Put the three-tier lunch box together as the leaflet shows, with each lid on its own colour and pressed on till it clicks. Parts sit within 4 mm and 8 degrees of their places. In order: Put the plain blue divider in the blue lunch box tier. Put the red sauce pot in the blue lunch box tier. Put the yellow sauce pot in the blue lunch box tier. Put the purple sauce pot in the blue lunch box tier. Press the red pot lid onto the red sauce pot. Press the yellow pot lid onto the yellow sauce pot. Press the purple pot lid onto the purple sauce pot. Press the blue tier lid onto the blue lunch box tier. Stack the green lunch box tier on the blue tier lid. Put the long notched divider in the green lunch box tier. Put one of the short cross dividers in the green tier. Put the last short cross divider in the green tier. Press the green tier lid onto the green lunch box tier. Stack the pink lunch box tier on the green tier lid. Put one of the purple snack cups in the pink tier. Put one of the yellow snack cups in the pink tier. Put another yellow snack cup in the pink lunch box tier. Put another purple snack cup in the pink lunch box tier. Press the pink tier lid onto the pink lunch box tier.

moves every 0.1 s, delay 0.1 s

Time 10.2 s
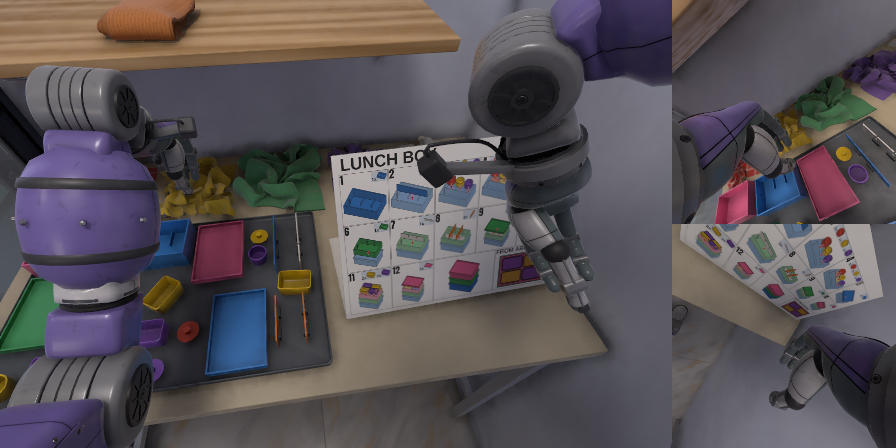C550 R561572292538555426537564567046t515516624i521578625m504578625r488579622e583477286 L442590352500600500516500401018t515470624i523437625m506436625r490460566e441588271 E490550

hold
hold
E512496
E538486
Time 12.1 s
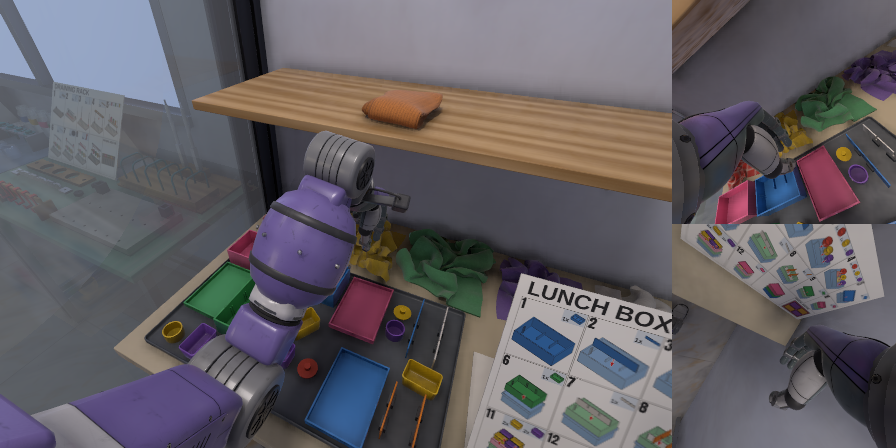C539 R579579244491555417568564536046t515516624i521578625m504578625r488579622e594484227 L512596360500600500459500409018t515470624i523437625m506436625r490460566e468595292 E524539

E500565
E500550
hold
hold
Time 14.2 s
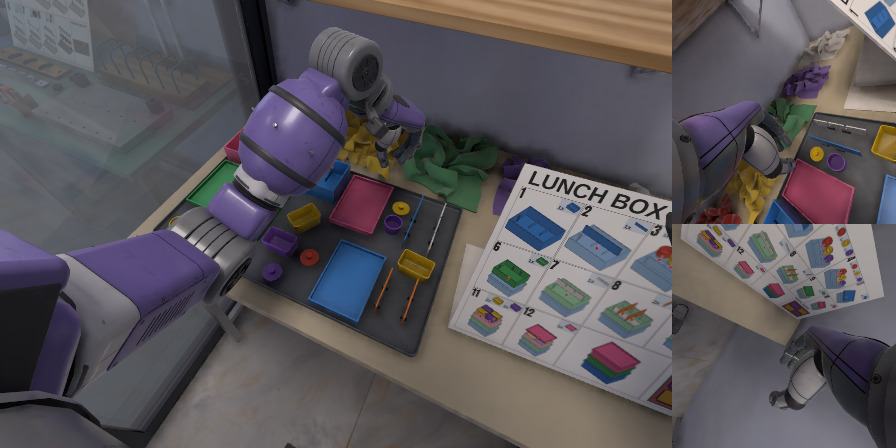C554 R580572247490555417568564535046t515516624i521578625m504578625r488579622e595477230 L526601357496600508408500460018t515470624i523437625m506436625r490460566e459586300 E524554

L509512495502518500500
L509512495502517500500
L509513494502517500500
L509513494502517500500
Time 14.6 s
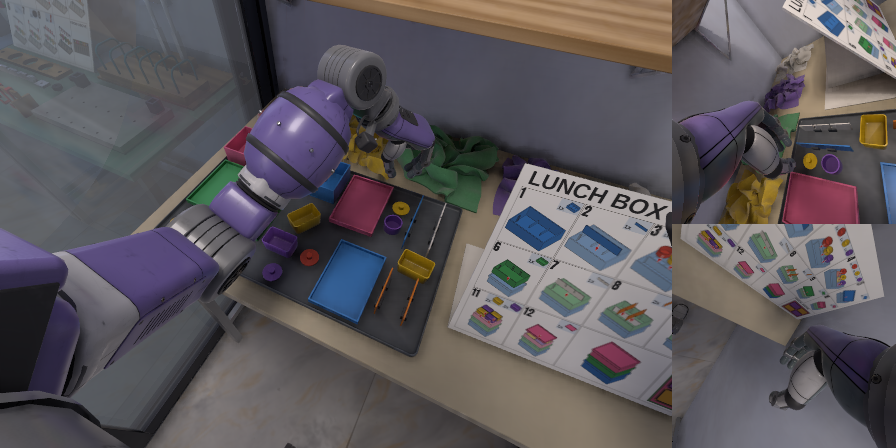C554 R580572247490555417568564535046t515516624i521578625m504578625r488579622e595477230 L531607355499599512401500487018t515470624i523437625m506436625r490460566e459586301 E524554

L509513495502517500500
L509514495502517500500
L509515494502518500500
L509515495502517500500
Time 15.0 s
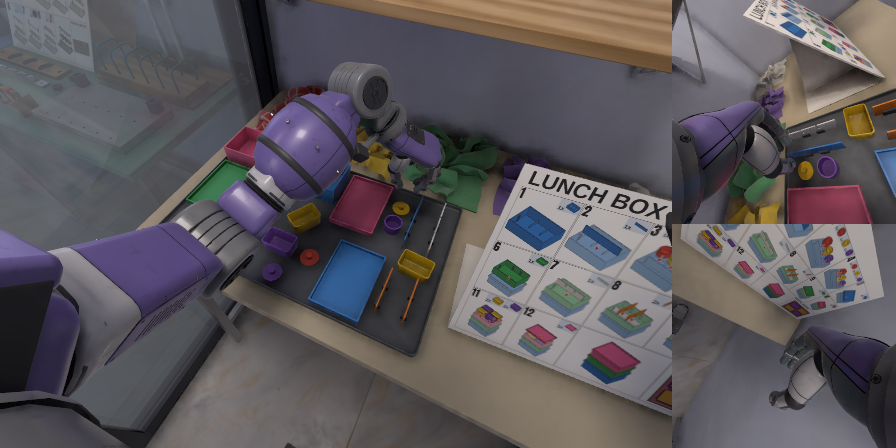C554 R580572247490555417568564535046t515516624i521578625m504578625r488579622e595477230 L535613353502599515401500513018t515470624i523437625m506436625r490460566e460585302 E524554

L510517495502517499500
L509519495502516499500
L508520495502516499500
L506520496501512500500
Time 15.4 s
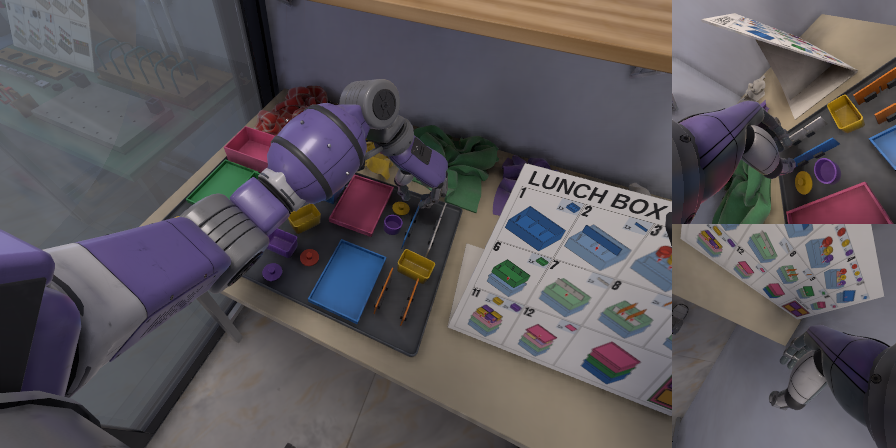C554 R580572247490555417568564535046t515516624i521578625m504578625r488579622e595477230 L539621350507598517408500538018t515470624i523437625m506436625r490460566e464583303 E524554

L504518498500507500500
L502511499
L500503500501501500500
hold
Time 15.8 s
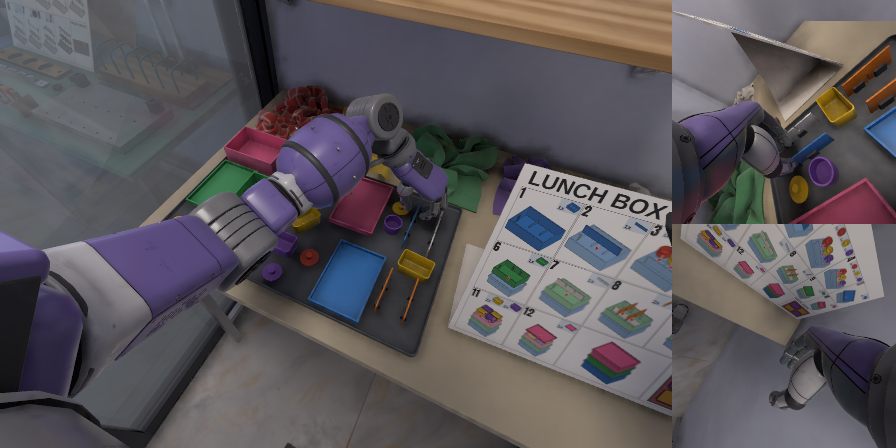C554 R580572247490555417568564535046t515516624i521578625m504578625r488579622e595477230 L540627350508598517410500545018t515470624i523437625m506436625r490460566e466583303 E524554

L500500500500500500500
hold
L500501500
L500504499
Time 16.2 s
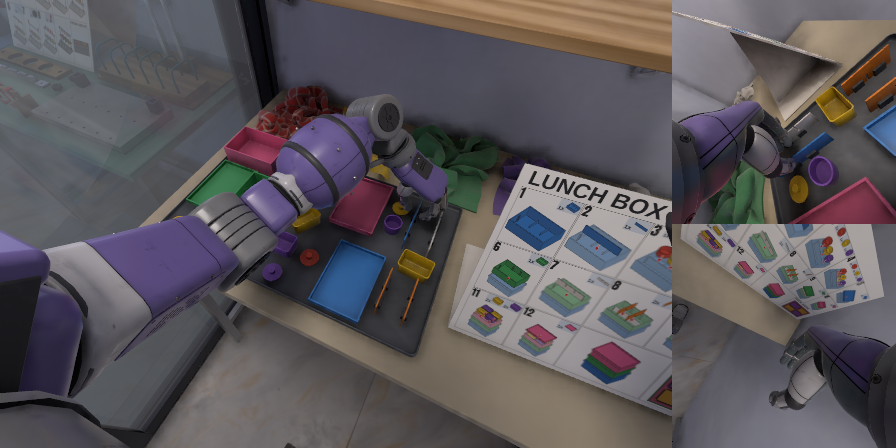C554 R580572247490555417568564535046t515516624i521578625m504578625r488579622e595477230 L540627350508598517410500545018t515470624i523437625m506436625r490460566e466583303 E524554

L499508498
L500512499
L500514500
L500512499
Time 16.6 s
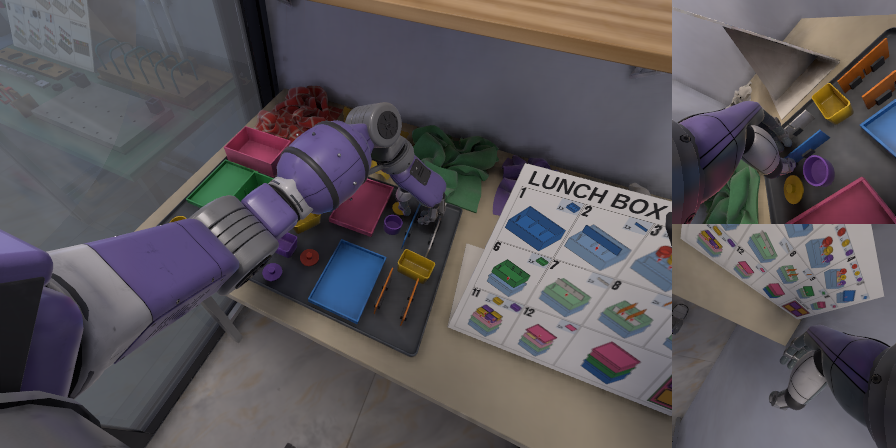C554 R580572247490555417568564535046t515516624i521578625m504578625r488579622e595477230 L540631349508598517410500545018t515470624i523437625m506436625r490460566e466584302 E524554

L500509500
L500505500
hold
hold
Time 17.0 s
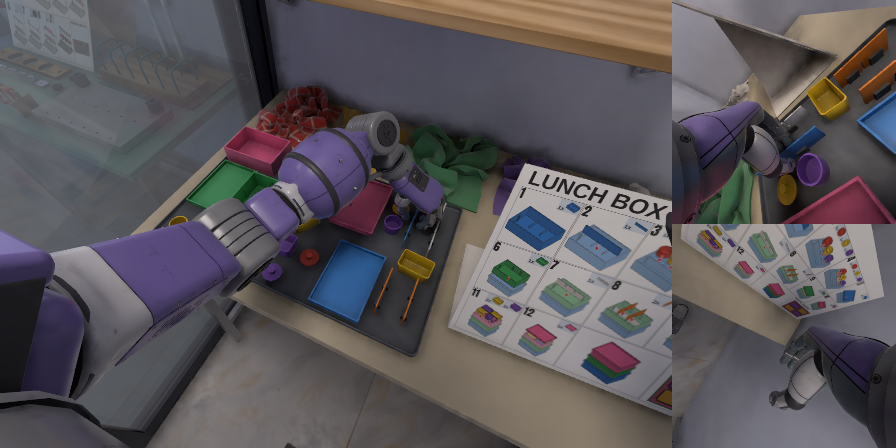C554 R580572247490555417568564535046t515516624i521578625m504578625r488579622e595477230 L540634349508598517410500545018t515470624i523437625m506436625r490460566e467584301 E524554

Lt500498500i500502500m500503500
Lt500496500i500504500m500505500
Lt500496500m500505500
Lt500496500i500504500m500505500
Lt500496500i500504500m500505500
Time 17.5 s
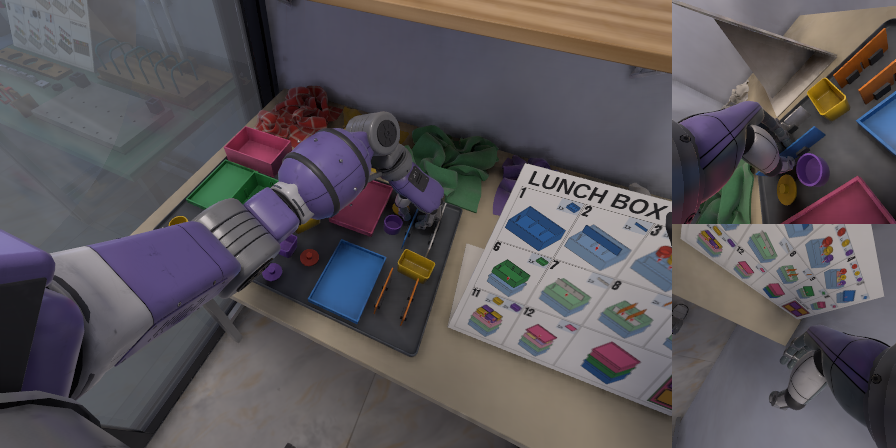C554 R580572247490555417568564535046t515516624i521578625m504578625r488579622e595477230 L540634349508598517410500545010t515466624i523441625m506442625r490460566e467584301 E524554

Lt500496500i500504500m500505500
Lt500496500i500505500m500505500
Lt500496500i500505500m500504500
Lt499500500m500501499
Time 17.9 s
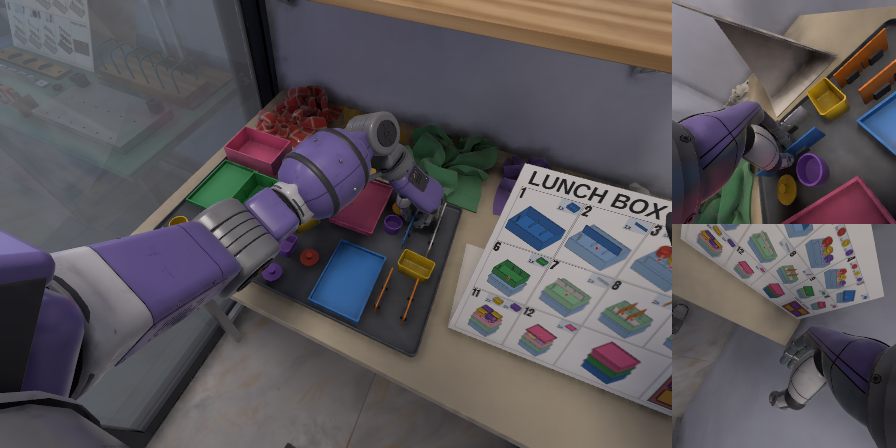C554 R580572247490555417568564535046t515516624i521578625m504578625r488579622e595477230 L540634349508598517410500545001t515462624i523446626m506447626r490460566e467584301 E524554

Lt500494498i500502499m500504498r500500499
Lt501487495i499504497m500506496r500500497
Lt502483493i498506496m499508495
Lr500500497
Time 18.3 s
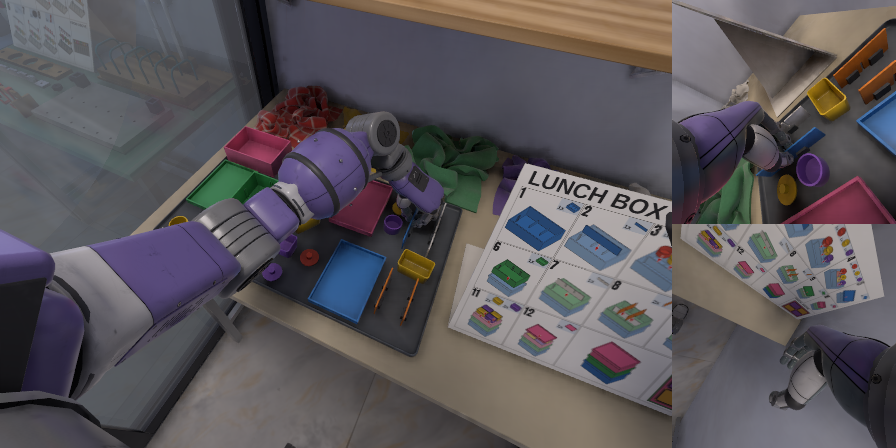C554 R580572247490555417568564535046t515516624i521578625m504578625r488579622e595477230 L540634349508598517410500545000t515461624i524447625m507448625r490460564e467584301 E524554

Li498507498m499509496r500500497
Li499507498
Lt502486495r500500497
hold
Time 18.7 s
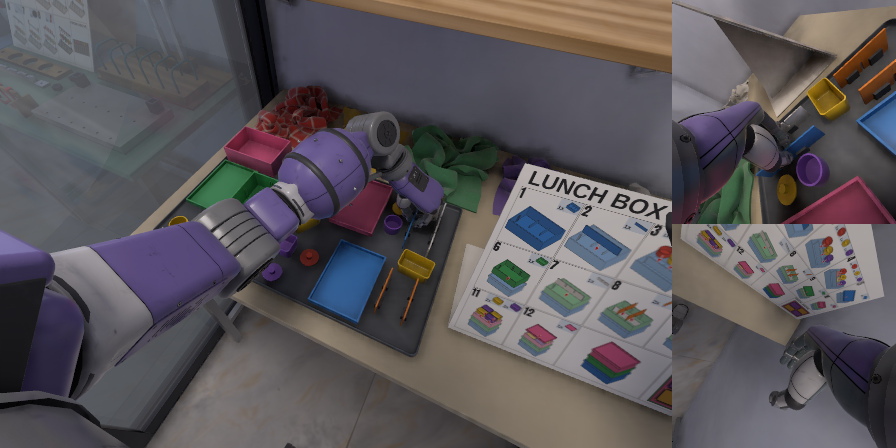C554 R580572247490555417568564535046t515516624i521578625m504578625r488579622e595477230 L540634349508598517411500545000t515460623i523447625m507448625r490460561e467584301 E524554

L500499500r500499497
L499490500
L498481501500499500500
L492478506500493500500t502485494r500499499
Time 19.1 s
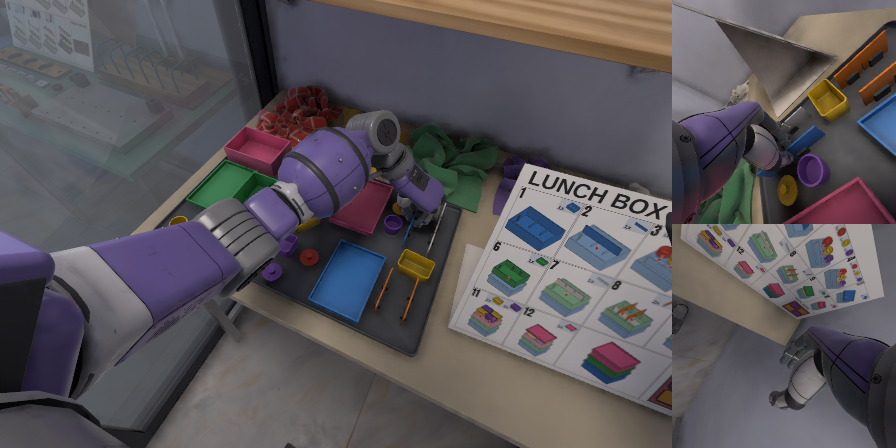C554 R580572247490555417568564535046t515516624i521578625m504578625r488579622e595477230 L540631349508598517410500544000t515460624i524448625m507448625r490459557e466584302 E524554

L485481510499487500500
L481486512499483500500
L480490513500482500500r500499499
L480493513500482500500
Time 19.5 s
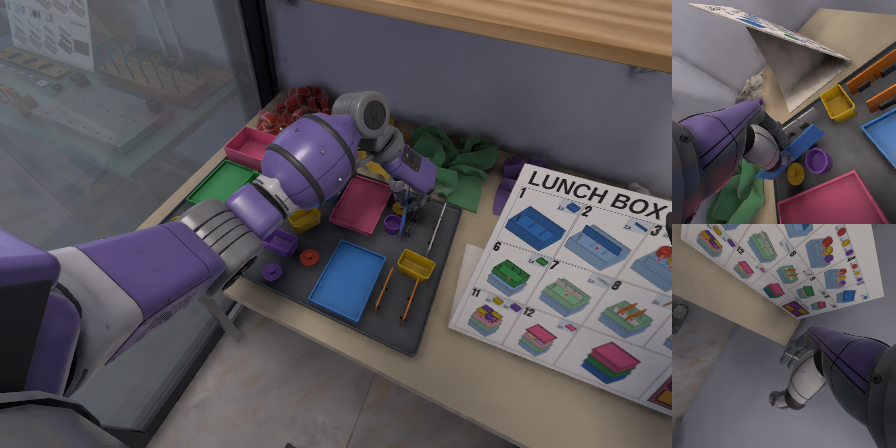C554 R580572247490555417568564535046t515516624i521578625m504578625r488579622e595477230 L533623354505598518403500525000t516460624i524447625m507448625r490458557e458586301 E524554

L480493514500482500500
L479495514500482500500
L479495513500482500500
L480495513500482500500
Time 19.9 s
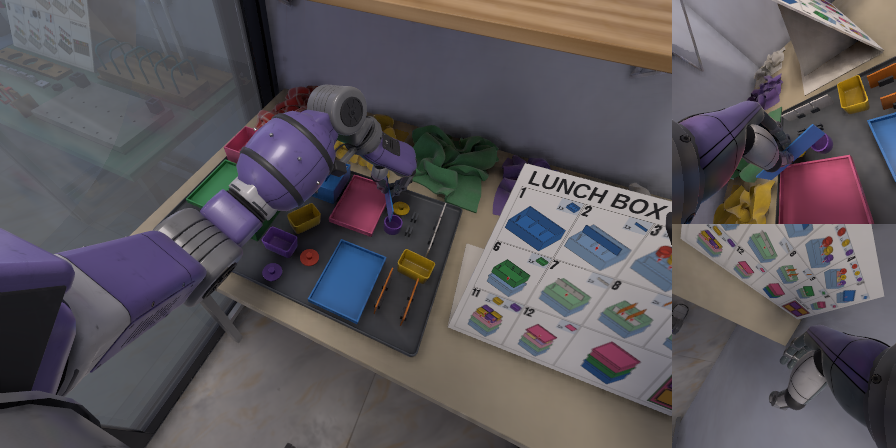C554 R580572247490555417568564535046t515516624i521578625m504578625r488579622e595477230 L524621360500598518400500498000t516460624i524447625m507448625r490457556e452588299 E524554

L480495513500482500500
L480496513501482500500
L480496514501482501500
L480497514500482501500e498503496
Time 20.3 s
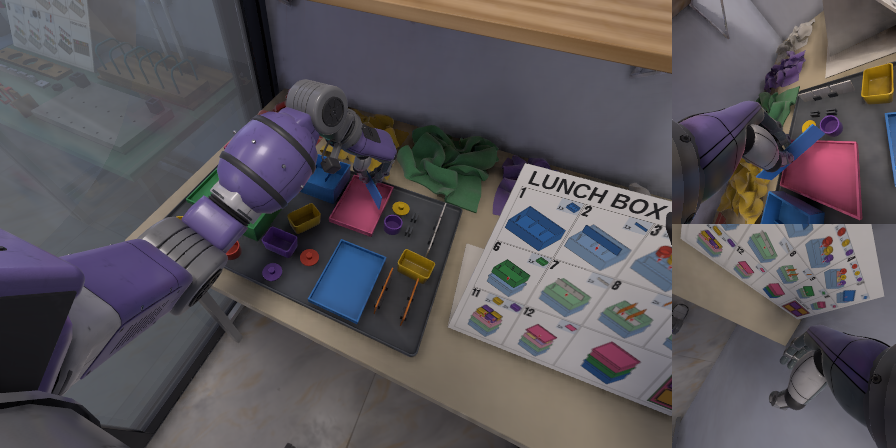C554 R580572247490555417568564535046t515516624i521578625m504578625r488579622e595477230 L514619366495598518405500470000t516460624i524447625m507448625r490457556e448589297 E524554

L480497513500482500500e499503496
L480497513500482500500e498503497
L479497513500482500500
L480498513500483500500
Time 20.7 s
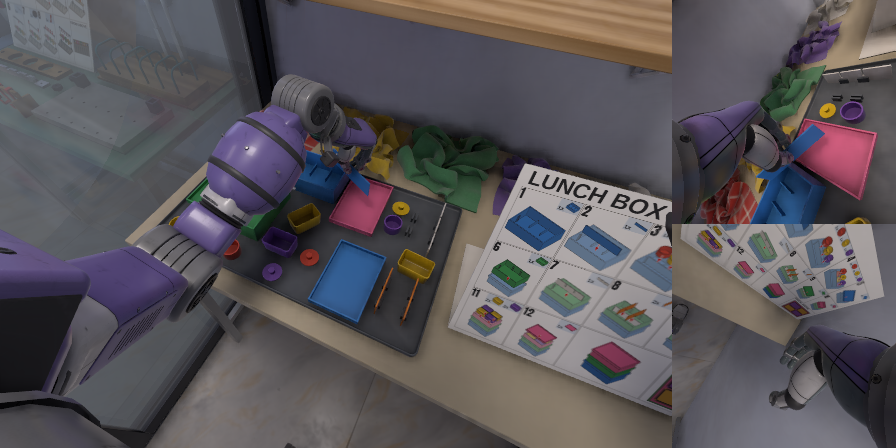C554 R580572247490555417568564535046t515516624i521578625m504578625r488579622e595477230 L505617372490598515417500445000t516460624i524447625m507448625r490457556e447590296 E524554

L480498514500482501500
L480499514500482501500
L480499514501482500500
L480501514501482500500
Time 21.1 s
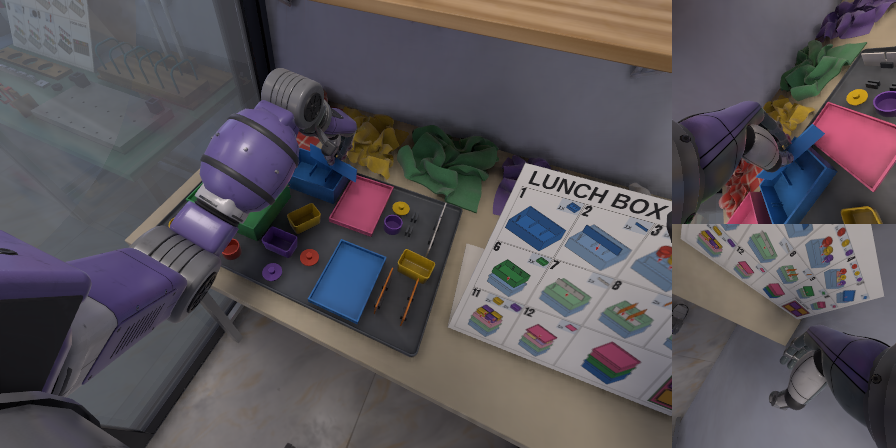C554 R580572247490555417568564535046t515516624i521578625m504578625r488579622e595477230 L496616378486598512435500424000t516460624i524447625m507448625r490457556e448590296 E524554

L481504512500484501500
L486507509500488501500
L490509507500491500500
L495506503
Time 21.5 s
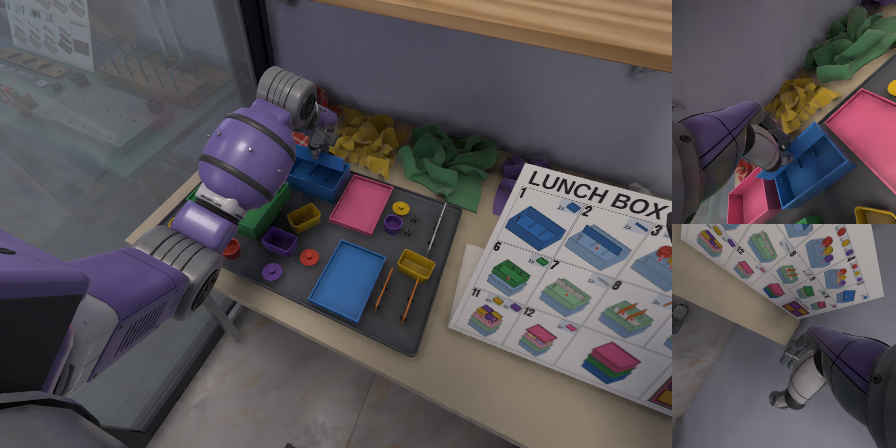C554 R580572247490555417568564535046t515516624i521578625m504578625r488579622e595477230 L489619383483598509453500412000t516460624i524447625m507448625r490457556e449590296 E524554

hold
hold
L501502499504502501500
L501503498508503501500
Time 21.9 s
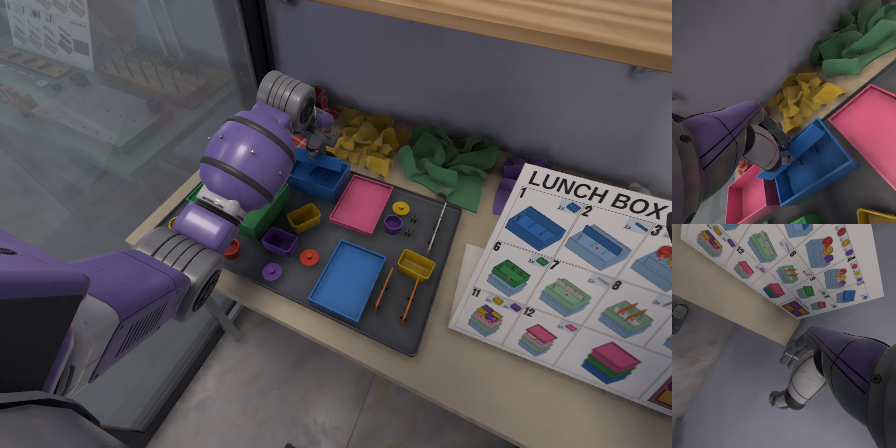C554 R580572247490555417568564535046t515516624i521578625m504578625r488579622e595477230 L488619383483598509455501411000t516460624i524447625m507448625r490457556e448591295 E524554

L501503497510504501500
L501503497509504500500
L500505497507503499500
L499505498506501498500
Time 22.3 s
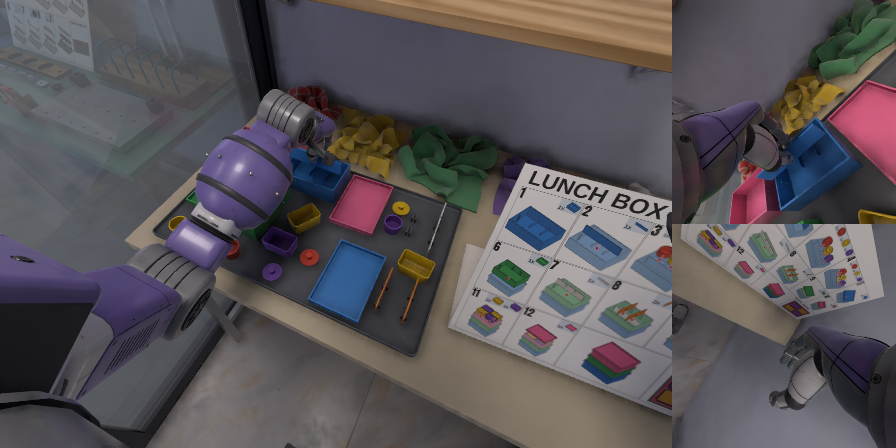C554 R580572247490555417568564535046t515516624i521578625m504578625r488579622e595477230 L489621383484596523450512414000t516460624i524447625m507448625r490457556e444594290 E524554

L498504498505500498500
L499503498505500497500
L500503498505500497500
L501502497504500498500
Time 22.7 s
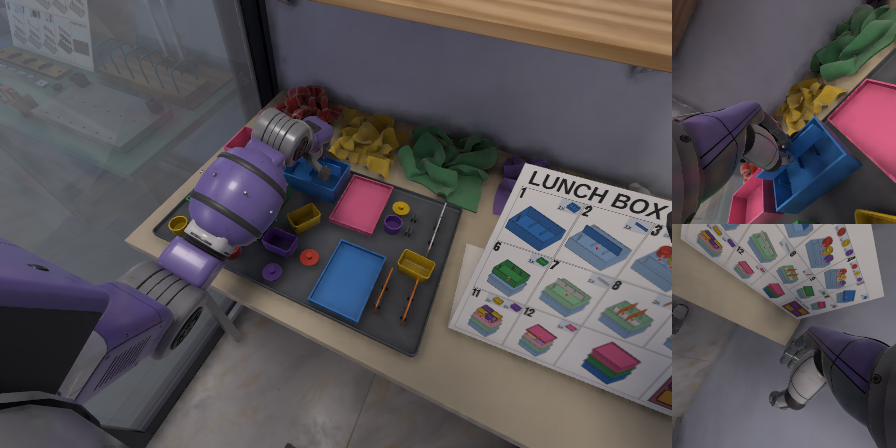C554 R580572247490555417568564535046t515516624i521578625m504578625r488579622e595477230 L488623382487594531450521416000t516460624i524447625m507448625r490457556e442597285 E524554

L500503498503501496500
L498504500502501494500
L497504500501500495500
hold
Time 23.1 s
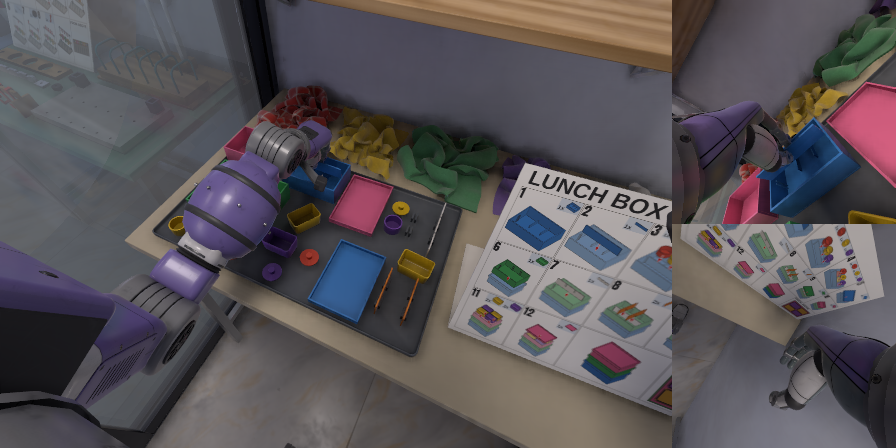C554 R580572247490555417568564535046t515516624i521578625m504578625r488579622e595477230 L488624382494594534451527417000t516460624i524447625m507448625r490457556e440598282 E524554

hold
hold
L500502499
L501504499
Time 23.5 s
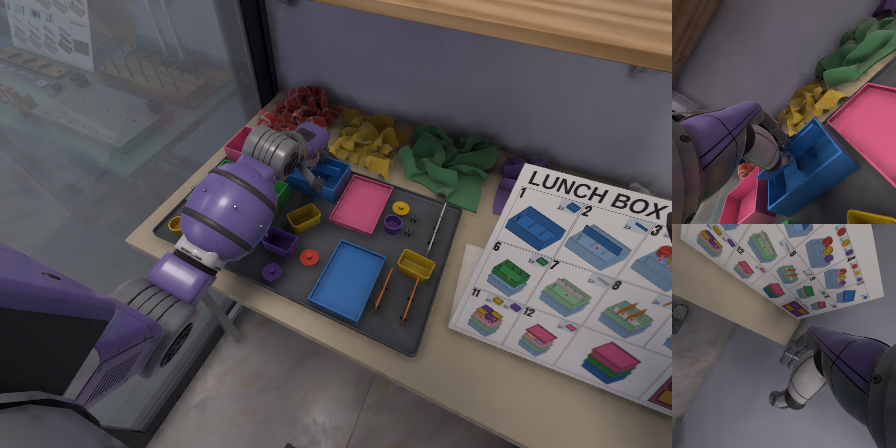C554 R580572247490555417568564535046t515516624i521578625m504578625r488579622e595477230 L488624381495594535452528417000t516460624i524447625m507448625r490457556e440598282 E524554

L501504499
L500503500
L499502499
L499501498499500501500
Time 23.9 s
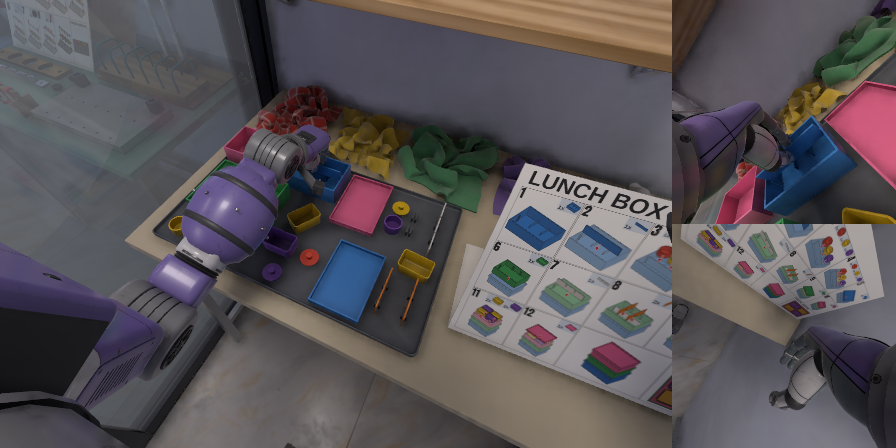C554 R580572247490555417568564535046t515516624i521578625m504578625r488579622e595477230 L488626381495594535452528417000t516460624i524447625m507448625r490457556e440598281 E524554

L500500500494500503500
L502500504489500505500
L503500506487500506500
L503500506488500506500
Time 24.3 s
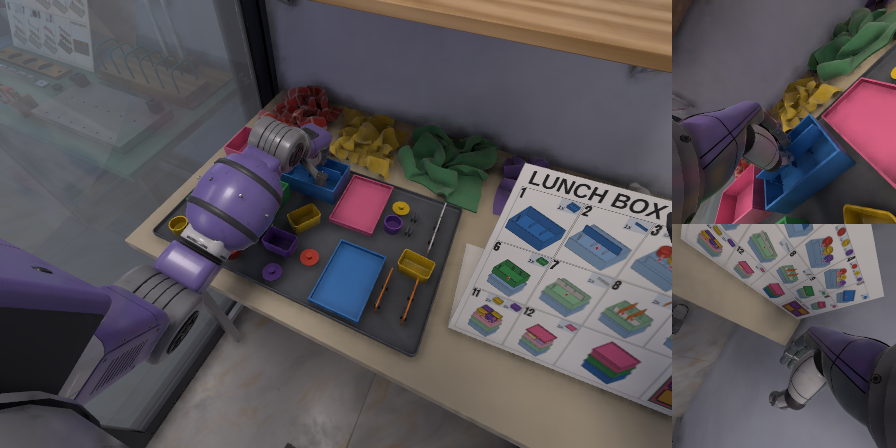C554 R580572247490555417568564535046t515516624i521578625m504578625r488579622e595477230 L488626382488597522450513414000t516460624i524447625m507448625r490457556e443595288 E524554

L502500504493500504500
L501500502497500501500
hold
hold
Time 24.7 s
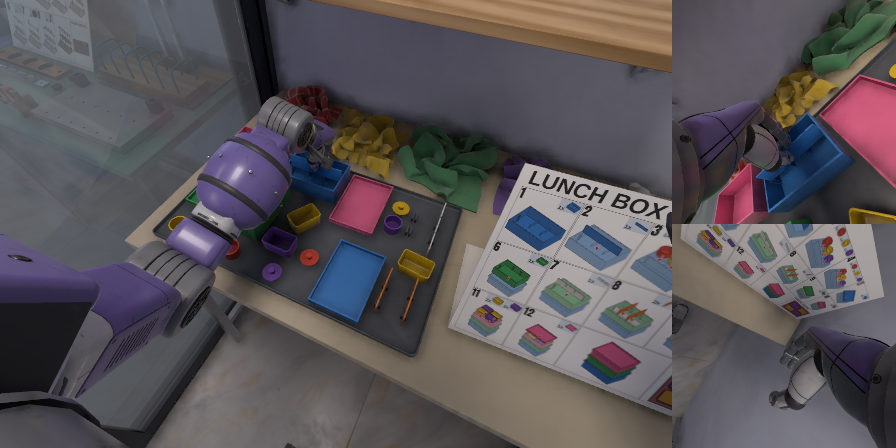C554 R580572247490555417568564535046t515516624i521578625m504578625r488579622e595477230 L489626383485598515450505414000t516460624i524447625m507448625r490457556e446593292 E524554

L500502500501500499500
L499506499502500499500
L499510499
L500512499
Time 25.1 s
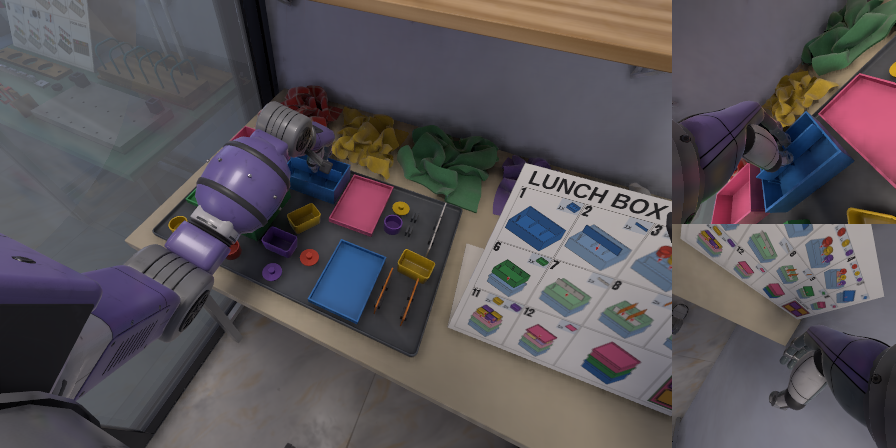C554 R580572247490555417568564535046t515516624i521578625m504578625r488579622e595477230 L488629382486598517450507414000t516460624i524447625m507448625r490457556e445594291 E524554

L500513500
L500511500
L500506500
L500502500
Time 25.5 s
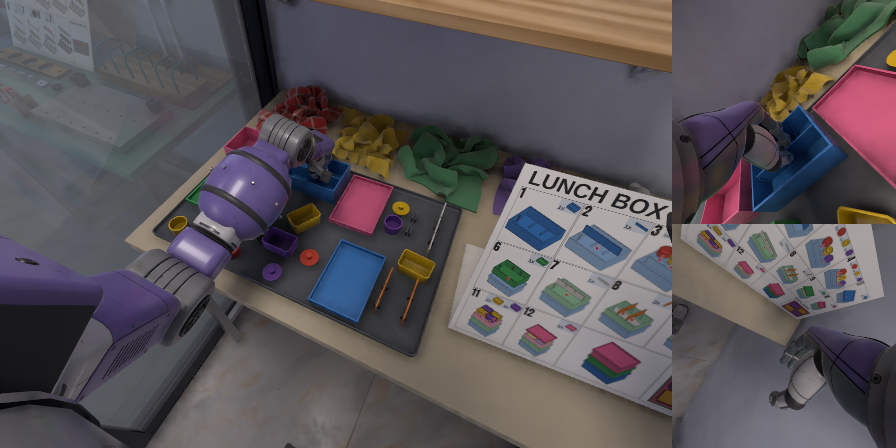C554 R580572247490555417568564535046t515516624i521578625m504578625r488579622e595477230 L489633382486598517450508414000t516460624i524447625m507448625r490457556e445594290 E524554

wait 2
Lt501492498i499503499m499505498
Lt501500500i500501500m500501500
Lt500501500i500499500m500499500
Lt500501500i500498500m500498500
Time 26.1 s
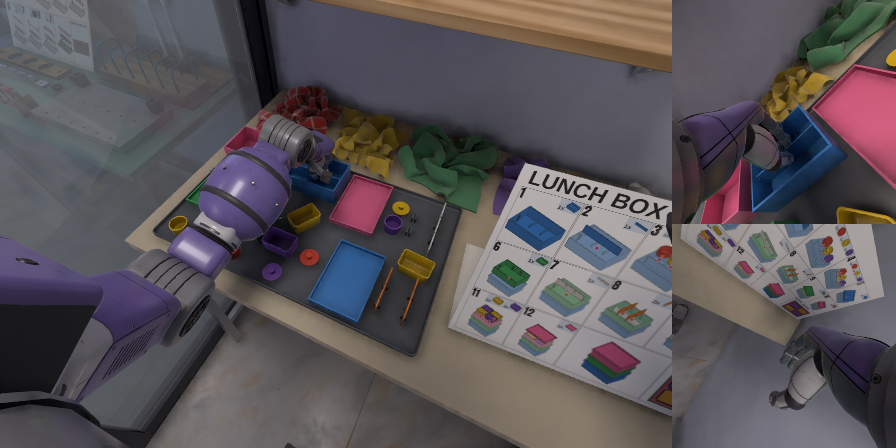C554 R580572247490555417568564535046t515516624i521578625m504578625r488579622e595477230 L489633382486598517450508414000t516462624i524446625m507447626r490457556e445594290 E524554

Lt500502500i500497500m500498500
Lt500502500i500497500m500497500
Lt500508500i500492500m500490500r500501504
Lt500506500r500502506
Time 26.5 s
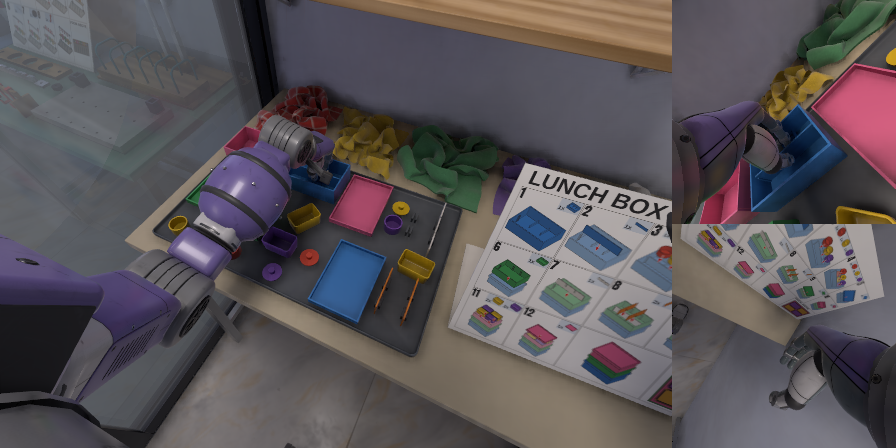C554 R580572247490555417568564535046t515516624i521578625m504578625r488579622e595477230 L488633382486598517450507414009t516465624i524442625m506442626r490458557e445594290 E524554

Lr500502507
Lr500501505
L500495500r500500504
L500486500t499501500
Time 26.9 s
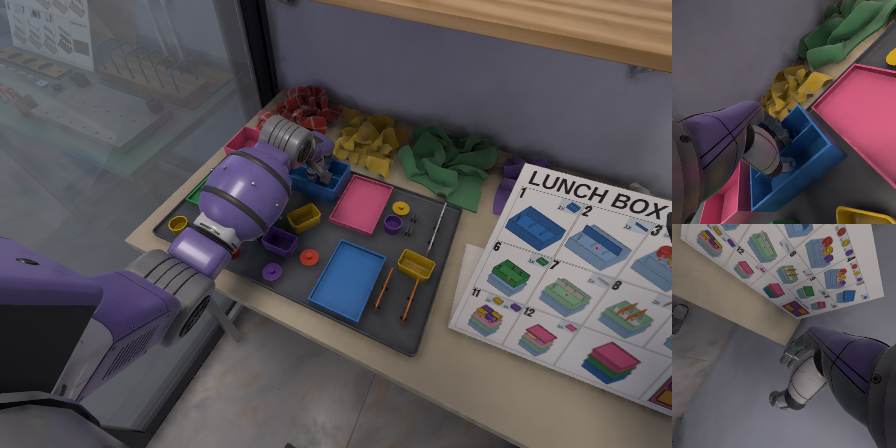C554 R580572247490555417568564535046t515516624i521578625m504578625r488579622e595477230 L489632382486598517450507414018t516469624i524437625m506436626r490460564e445594290 E524554

L500479500
L500476500
L500482500
L500492500
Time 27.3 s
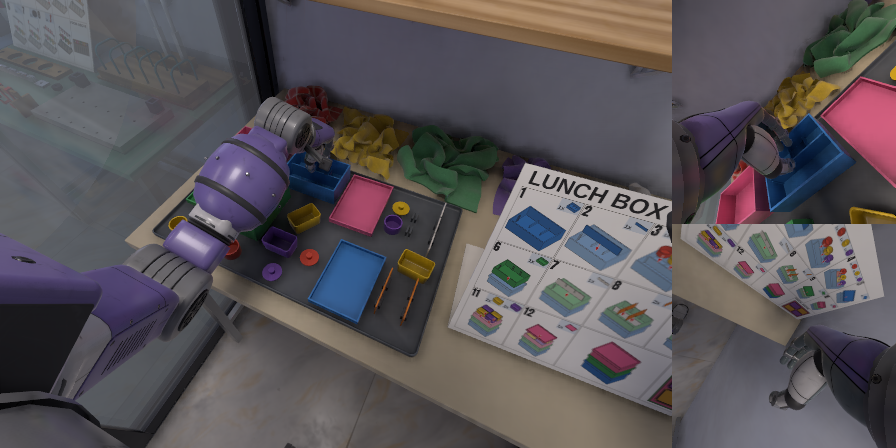C554 R580572247490555417568564535046t515516624i521578625m504578625r488579622e595477230 L489624382486598517450508414019t515470624i524437625m506436626r490459566e445593292 E524554

hold
hold
Lt500501501i500497501m500501499
Lt500510502i499487503m499509493
Lt500524502i496473502m499519476
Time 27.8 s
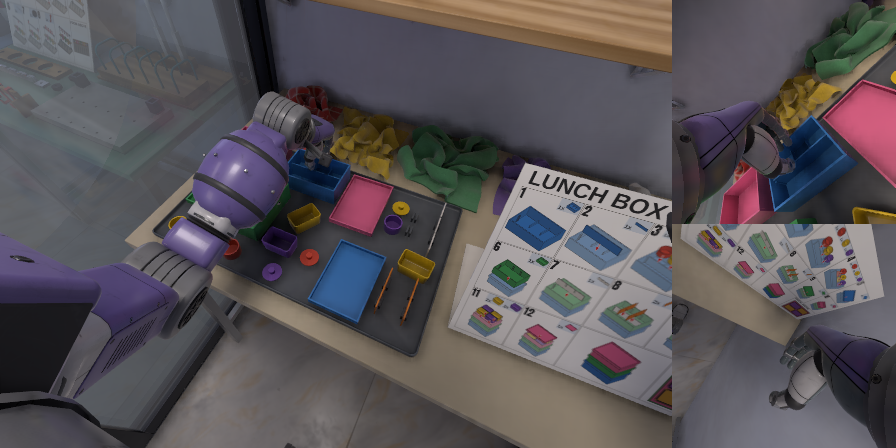C554 R580572247490555417568564535046t515516624i521578625m504578625r488579622e595477230 L488623382486598517450507414023t515473625i524431627m506439623r490459566e445593292 E524554

Lt500535499i493466498m499517463
Lt500531497i493473496m501507463
Lm501502478
Lm501502491
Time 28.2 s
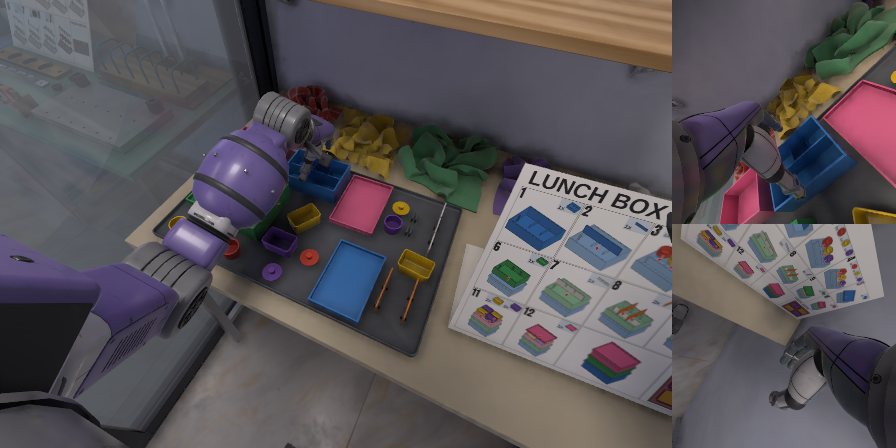C554 R580572247490555417568564535046t515516624i521578625m504578625r488579622e595477230 L488623382486598517450507414069t515510624i516397625m506456579r490459566e445593292 E524554

Lm500501495
hold
Lm500499498
L497497497500498499500
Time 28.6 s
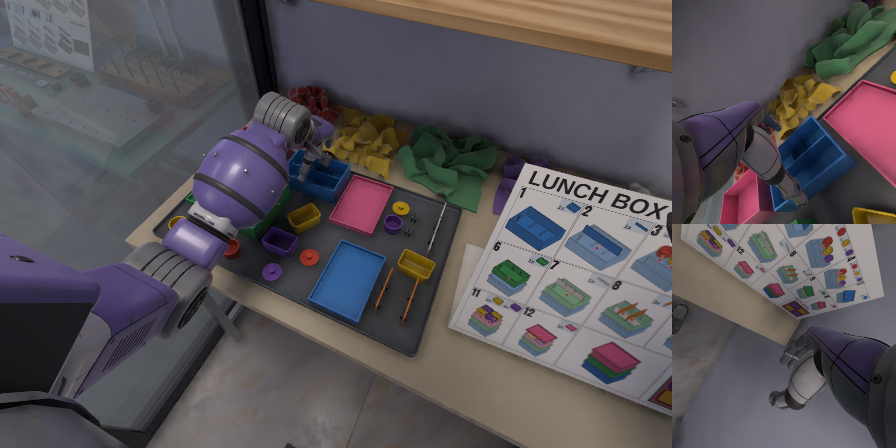C554 R580572247490555417568564535046t515516624i521578625m504578625r488579622e595477230 L489623382486598517450507414070t515512623i516397625m506457575r490459566e445593292 E524554

L492491490500494499500
L487489483499490498500t500491501i499505501
L483492478499486497500t500485501i499511501
L480497475499485497500t500485501i500511500
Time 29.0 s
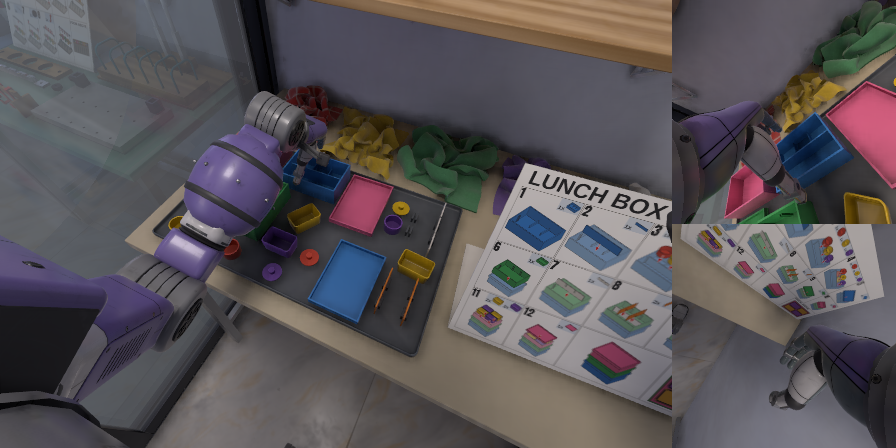C554 R580572247490555417568564535046t515516624i521578625m504578625r488579622e595477230 L483619375487598514463509407058t515503624i515404626m506457574r490459566e442596286 E524554

L480499474499485498500t500488500i500507499
L480501475499484498500t500487500i500508499
L480502475499484497500t500487500i500511500
L480502474499484497500t500488500i500512500
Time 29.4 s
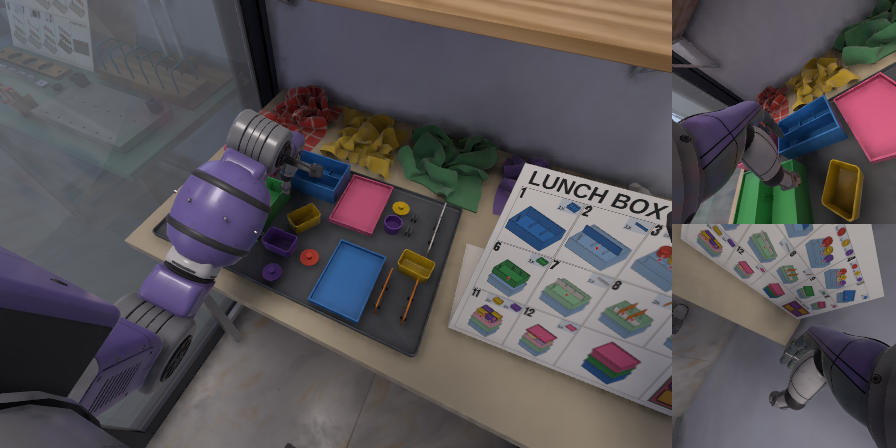C554 R580572247490555417568564535046t515516624i521578625m504578625r488579622e595477230 L474619364489599511486509401035t515486624i515417625m506457574r490459566e440601275 E524554

L479503473499484498500t500491500i500512500
L480504474500485498500t500492500i500512500
L480504474500485497500t500492500i500512500
L480504475500484497500t500499500i500503500e497504475
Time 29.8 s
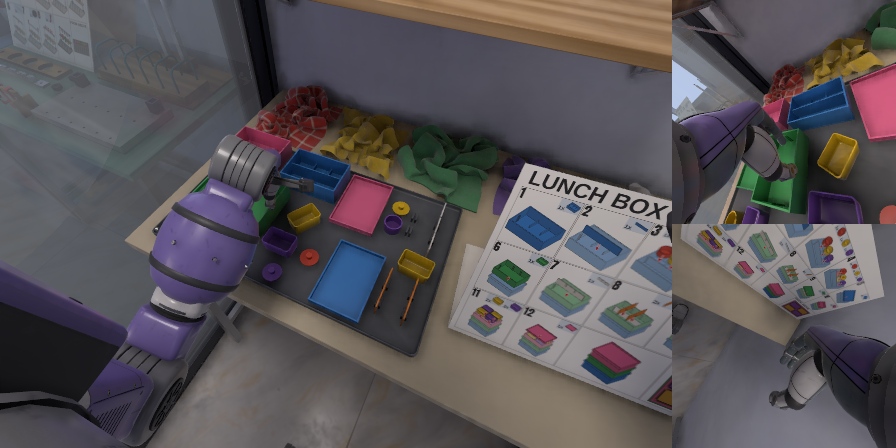C554 R580572247490555417568564535046t515516624i521578625m504578625r488579622e595477230 L465621353492599508510509401016t515475625i515432626m506457574r490459566e439604263 E524554

L480504475500484498500t501493498i501508498m500500498r500500499e488501478
L481505475500485498500t500497500i500503500m499500500r500500501e490501477
L480506474501485498500t500497499i500503499m499500500r500501500e494501474
L480507474501485498500t501493498i501508498m500500498r500500498e489499475
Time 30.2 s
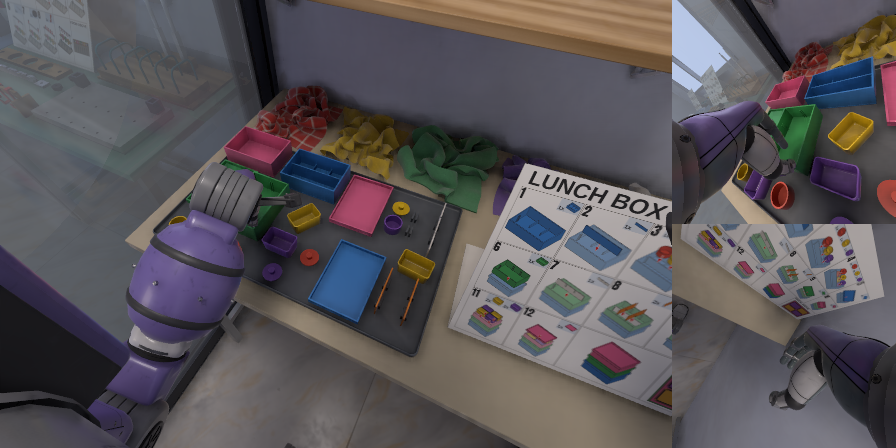C554 R580572247490555417568564535046t515516624i521578625m504578625r488579622e595477230 L456623341494600508534509406009t515471624i516437625m506457574r490460566e435605252 E524554

L481509474501485498500t500501500i500499500m501500501r500500501e489497475
L482511477501486498500t500497500i500503500m501500500r500499500e492497475
L486514482501489498500t501492498i501507498m500500498r500500498e489496481
L492513489500493499500t500502501i499497501m500500501r500500501e488496490
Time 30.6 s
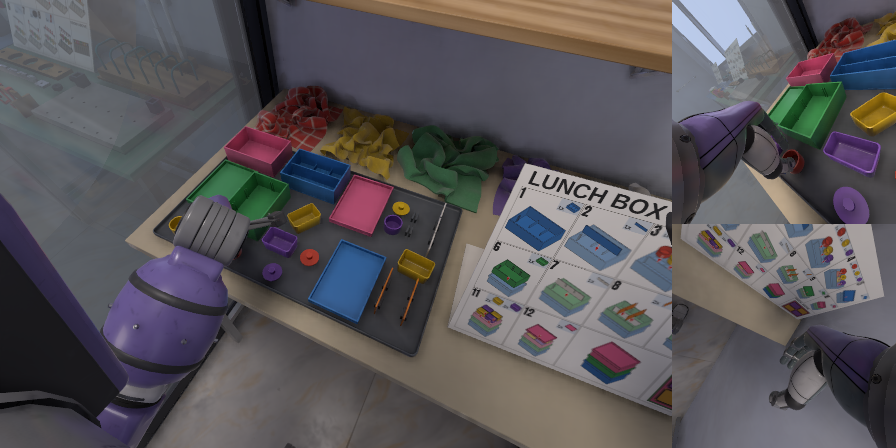C554 R580572247490555417568564535046t515516624i521578625m504578625r488579622e595477230 L449628331496600509552510415001t516466623i516442624m507457573r490459565e430604242 E524554

Lt499505502i499494502r500501501
L499502499t499506502
hold
hold
hold
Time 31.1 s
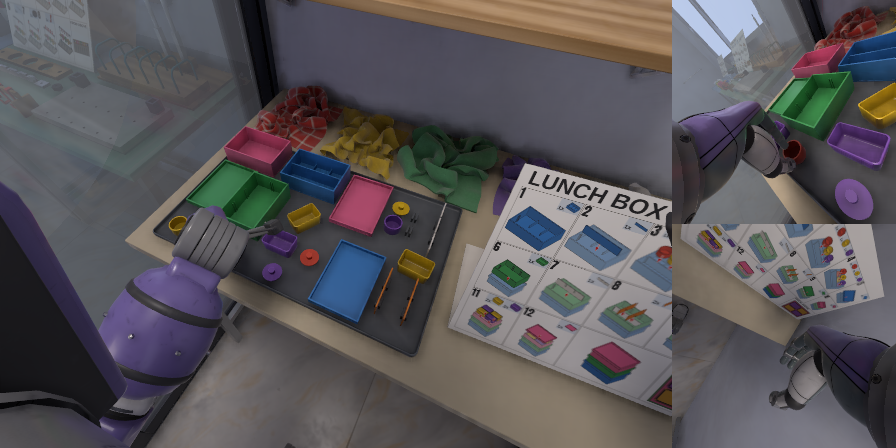C554 R580572247490555417568564535046t515516624i521578625m504578625r488579622e595477230 L448629330496600508554509417008t515470624i515437626m507457575r490460566e429603241 E524554

L500506501
L500512500
L500513499
L500512500501500500500
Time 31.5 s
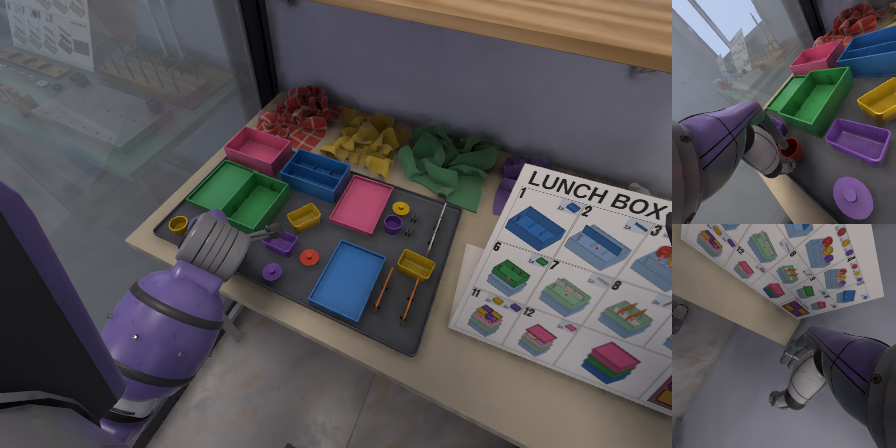C554 R580572247490555417568564535046t515516624i521578625m504578625r488579622e595477230 L448633330496600508554509417008t515470624i515437626m507457575r490460566e429603240 E524554

hold
L500502500
hold
Lt500494500i500506500
hold
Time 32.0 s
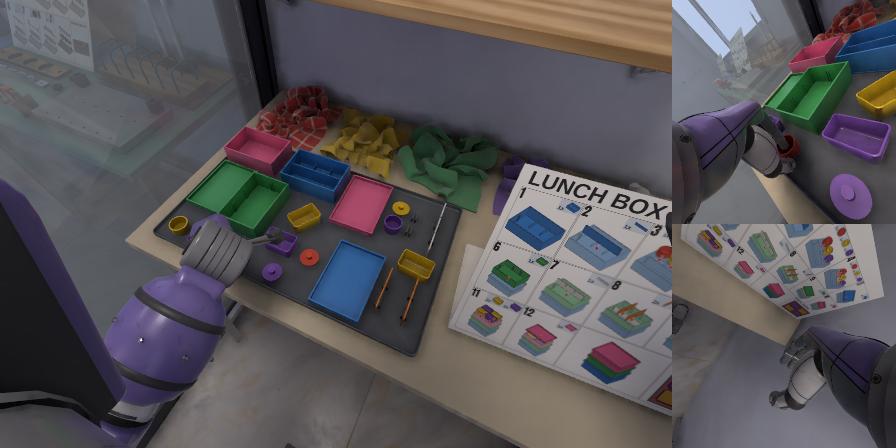C554 R580572247490555417568564535046t515516624i521578625m504578625r488579622e595477230 L448635330496600509554510417007t515469624i515438626m507457575r490460566e429603239 E524554

Lt500495500i501507500
Lt500495500i501506500
Lt500495500i501506500
Lt500495500i501505499
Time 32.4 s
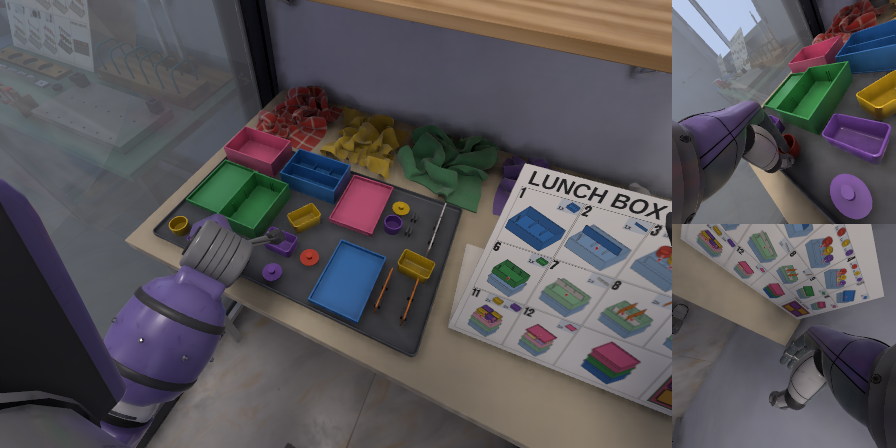C554 R580572247490555417568564535046t515516624i521578625m504578625r488579622e595477230 L448635330496600509554510417000t515462625i516446626m507457575r490460566e429603239 E524554

Li500503499
Lt501495498i501506498m500500499
Lt501488495i501509497m500500497r500499498
Lt502484494i502511496r500500497
